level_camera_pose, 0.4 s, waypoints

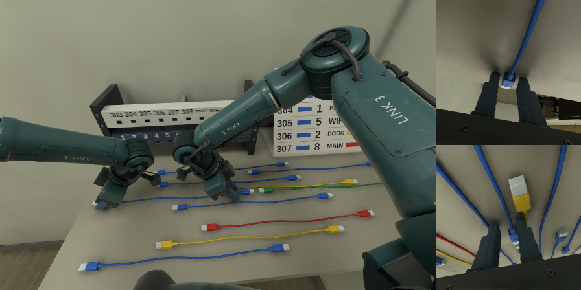R 46 430 316, 53 84 6, -9 -1 100, 22. L -313 430 289, -65 76 -6, 8 -1 -100, 23. Base. Head -17 39. Camera 445, 0 63 78, 100 0 0
R511607329553584506491499600022 L422607322435576494508499400023 B500500500 E500500

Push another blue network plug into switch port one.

R514608330553585506491499600022 L422608322435576494508499400023
